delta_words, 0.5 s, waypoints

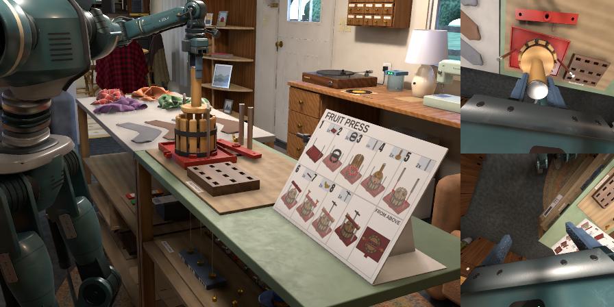R -192 -1 951, 0 100 0, 24 0 97, 110. L -113 217 1719, 0 100 0, 43 0 -90, 36. Base. Camera 519, 0 28 96, 100 -1 0

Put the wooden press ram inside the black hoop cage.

R right 0 L left 2 down 95 near 3 tipaway 0 close 35 B500500500
